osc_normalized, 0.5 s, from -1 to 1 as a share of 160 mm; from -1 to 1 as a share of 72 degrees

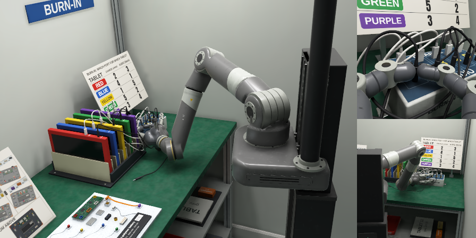R 619 -399 93, 70 -71 3, -71 -70 2, 1, tips 0 -14 158, 30 111 168, 0 11 160, -30 105 171. Base. Camera 108 1139 854, 19 -89 -41, -98 -18 -6

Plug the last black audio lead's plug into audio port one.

[-0.065, 0.028, 0.062, 0.000, 0.000, 0.000, 0.86, 0.000, -0.021, 0.004, 0.000, 0.044, -0.043, 0.000, 0.016, 0.006, 0.000, 0.054, -0.040, 0.000, 0.000, 0.000]
